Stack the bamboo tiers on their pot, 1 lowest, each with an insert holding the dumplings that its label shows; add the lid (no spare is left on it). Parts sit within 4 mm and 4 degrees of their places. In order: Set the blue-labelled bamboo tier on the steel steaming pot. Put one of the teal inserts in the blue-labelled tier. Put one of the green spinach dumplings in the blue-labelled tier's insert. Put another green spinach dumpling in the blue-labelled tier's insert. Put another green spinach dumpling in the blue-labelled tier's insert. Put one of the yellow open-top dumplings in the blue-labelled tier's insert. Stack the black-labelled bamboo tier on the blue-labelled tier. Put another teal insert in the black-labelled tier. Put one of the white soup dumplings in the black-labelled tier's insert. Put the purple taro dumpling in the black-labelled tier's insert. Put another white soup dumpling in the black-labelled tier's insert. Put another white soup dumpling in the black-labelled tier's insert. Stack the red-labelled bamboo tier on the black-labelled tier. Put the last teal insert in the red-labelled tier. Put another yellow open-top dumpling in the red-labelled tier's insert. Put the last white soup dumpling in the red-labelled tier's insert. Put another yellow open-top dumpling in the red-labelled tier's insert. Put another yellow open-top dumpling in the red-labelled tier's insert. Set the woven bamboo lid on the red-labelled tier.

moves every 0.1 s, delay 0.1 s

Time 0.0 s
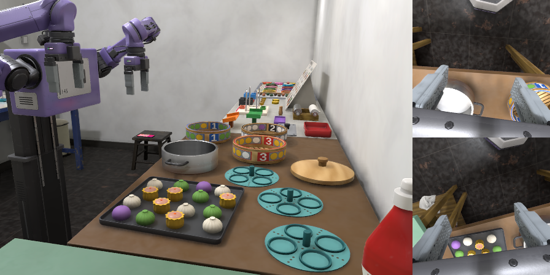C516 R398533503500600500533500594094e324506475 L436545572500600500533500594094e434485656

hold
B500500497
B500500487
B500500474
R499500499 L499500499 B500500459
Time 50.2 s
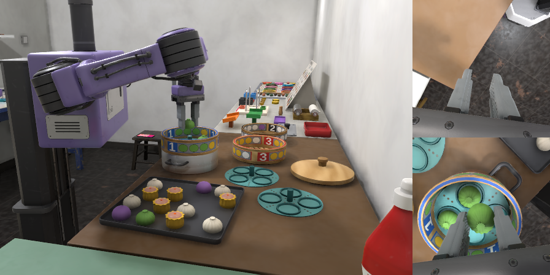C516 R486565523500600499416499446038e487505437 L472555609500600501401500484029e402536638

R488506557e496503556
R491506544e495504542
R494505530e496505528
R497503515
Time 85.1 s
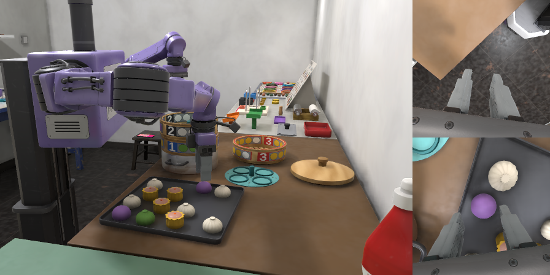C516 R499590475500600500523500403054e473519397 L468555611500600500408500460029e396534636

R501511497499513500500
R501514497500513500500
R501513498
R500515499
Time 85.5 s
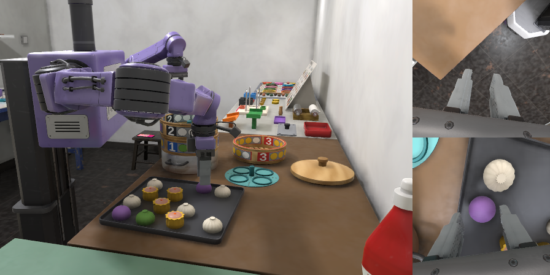C516 R499594475500600500511500401054e473520397 L468555611500600500408500460029e396534636

R499517499
R500514500
R500509498
R501504490
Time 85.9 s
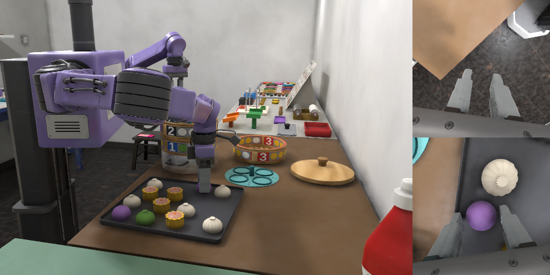C516 R499599475500600500510500401054e473522397 L468555611500600500408500460029e396534636

R501502482
R502504482
R501506488499500500500
hold
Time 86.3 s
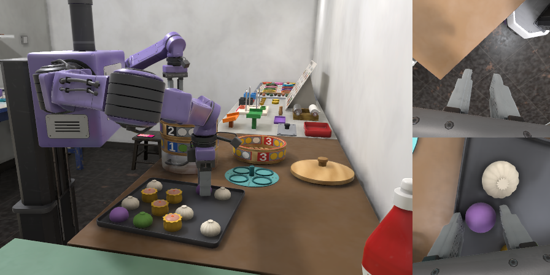C516 R499599471500600501511501401054e471522394 L468555611500600500408500460029e396534636

hold
hold
R500505497498500500497
hold
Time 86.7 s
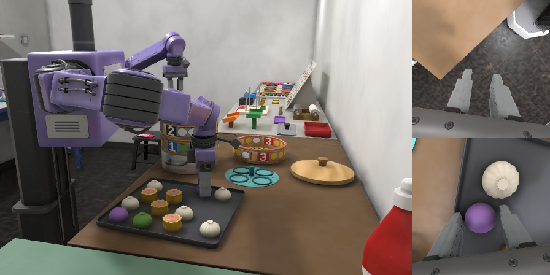C516 R500599470501600501511501401054e470523394 L468555611500600500408500460029e396534636

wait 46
R500504497
R500499497e501502501
R500490497
R500474497
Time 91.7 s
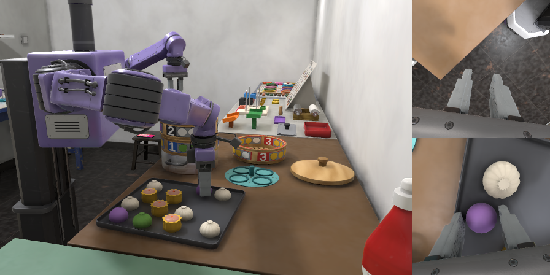C516 R500599470501600501511501401052e470523394 L468555611500600500408500460029e396534636

R500457500499501500497
R497445506
R493440514500500501497e501470507
R490441523500499501500e506470514
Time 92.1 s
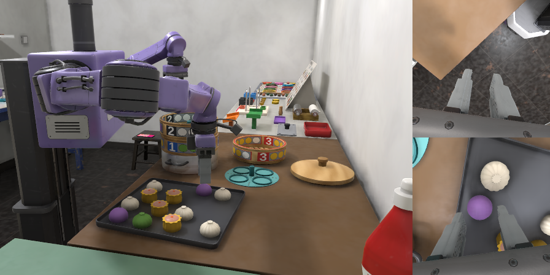C516 R499587470501600500510500400048e469517393 L468555610500600500408500460029e396534636

R486444530500498501497e509468520
R484450537e513467528
R481454542499498500497e514466534
R479459548e515468539
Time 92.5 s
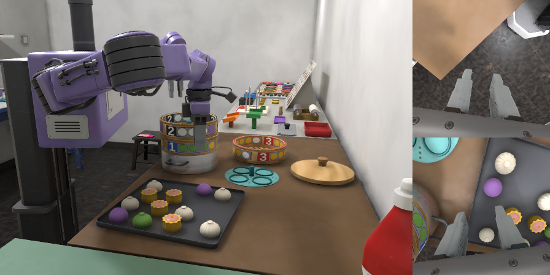C516 R495568479501600500511500401042e471506399 L468555610500600500408500460029e396534636

R477464551500498500497
R476470554
R475475556501498501497
R474483558e510479555
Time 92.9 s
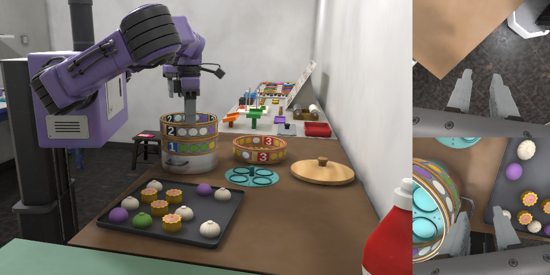C516 R488555496501600499513499401036e476495413 L468555611500600500408500460029e396534636

R473490559500498500497e509485557
R475501556500498500500
R478508550501498500497
R484512538
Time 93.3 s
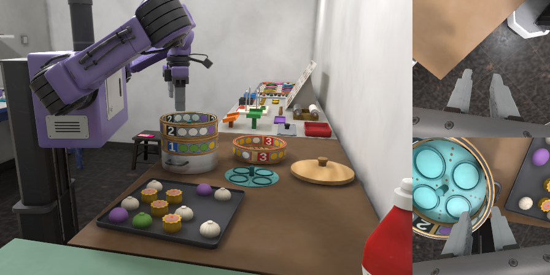C516 R479550516501600499515499401030e479488433 L468555611500600500408500460029e396534636

R489512525501499500497
R495509512
R498505504501500500497
hold
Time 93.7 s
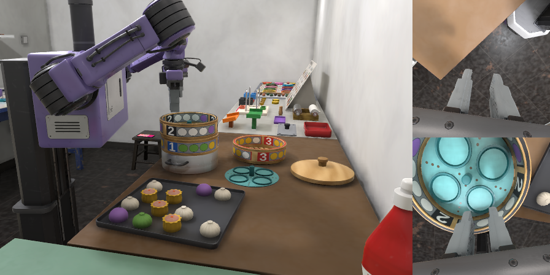C516 R474554527500600499517499401024e480488444 L468555611500600500408500460029e396534636

R500500500501500500497
hold
R500500500500500500497
hold
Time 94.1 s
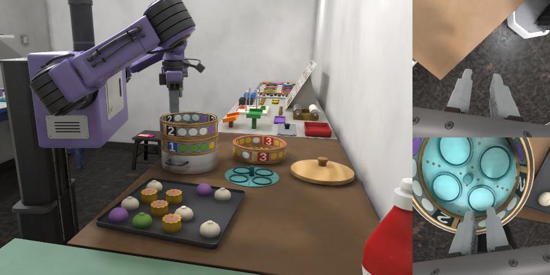C516 R474554527500600500517500401018e481489444 L468555611500600500408500460029e396534636

R500500499500500500497
hold
R500500500500500500497
R500500500
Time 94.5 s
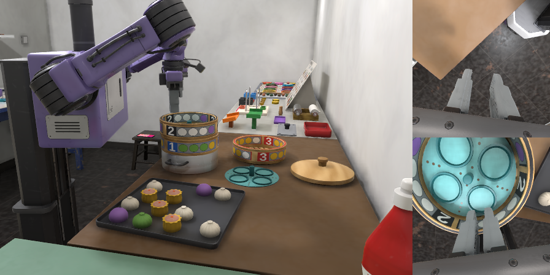C516 R474554527500600500517500401012e481489444 L468555611500600500408500460029e396534636

R500500500500500500497
hold
R502500497500500500540
R505500492500500500540
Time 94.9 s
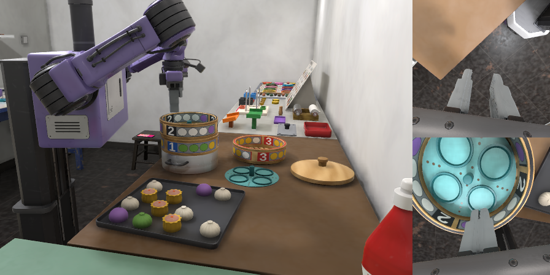C516 R474554527500600500517500401001e481489444 L468555611500600500408500460029e396534636

R510499483500500500540
R517498472500499500516e502507470
R524496460e501509459
R530496451500499500500e498511451
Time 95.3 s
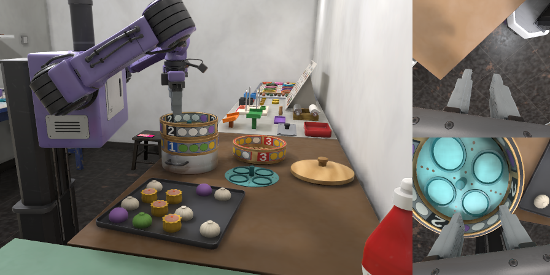C516 R477554523500600500517500401053e481489439 L468555611500600500408500460029e396534636

R533496446e493511448
R534498445500499500500e490513448
R534502445e489516451
R534509446e488519454
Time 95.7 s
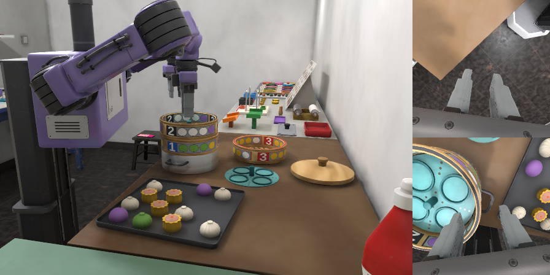C516 R488553505500600501518501402053e479494421 L468555611500600500408500460029e396534636

R533517447499499500500e488523458
R531525449e488526462
R529532452e489529466
R526539457
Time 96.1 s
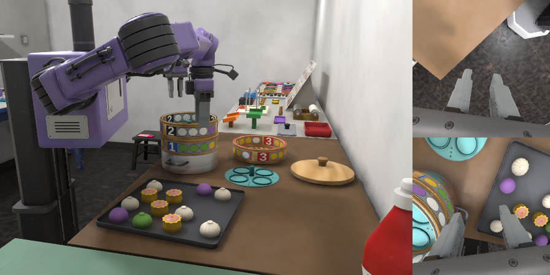C516 R499557487500600501519501402053e475501406 L468555611500600500408500460029e396534636

R524545461
R521550465500499500500
R519551469
R516549474e495529489
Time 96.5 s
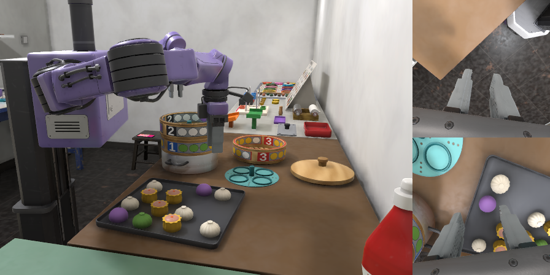C516 R508572473500600500519500402053e472511397 L468555611500600500408500460029e396534636

R513542480e496524492
R509533486e498519496
R505521491
R502511496
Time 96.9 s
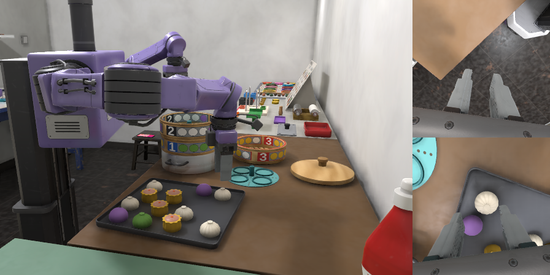C516 R512587465500600500520501402053e470520394 L468555611500600500408500460029e396534636

hold
hold
hold
hold
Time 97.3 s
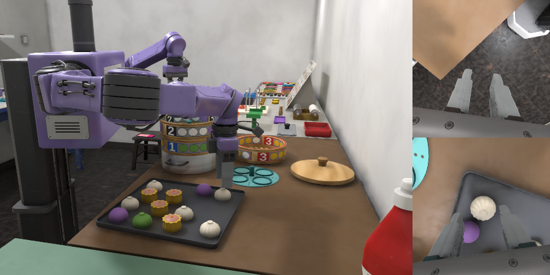C516 R513590464500600500520500402053e470521393 L468555611500600500408500460029e396534636

hold
R499505498
R498511497499500499500
R497516497
R498516498
R499517499
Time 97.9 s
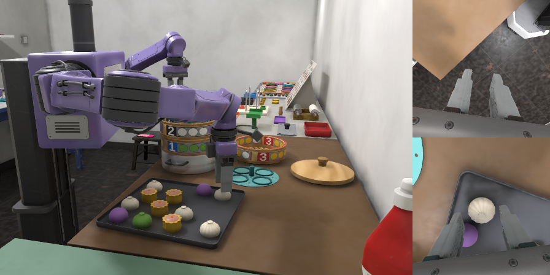C516 R512594463501600500520499402053e469522393 L468555611500600500408500460029e396534636

R500519500
R500516500
R500511500
R500505500
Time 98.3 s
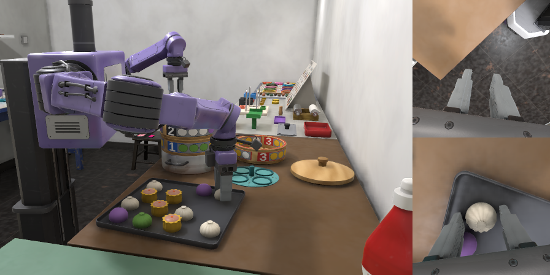C516 R512600463501600499520499402053e470525393 L468555611500600500408500460029e396534636

hold
hold
R500500500500500500497
R500500500500500500496
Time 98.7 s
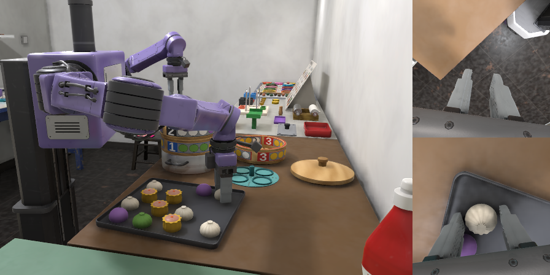C516 R512600463501600500520499402053e470525393 L468555611500600500408500460029e396534636

hold
R500500500500500500497
hold
R500500500500500500497
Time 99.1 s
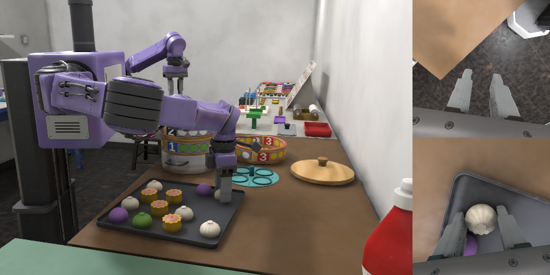C516 R512600463501600500520499402046e470525393 L468555611500600500408500460029e396534636

hold
R500500500500500500497
hold
hold
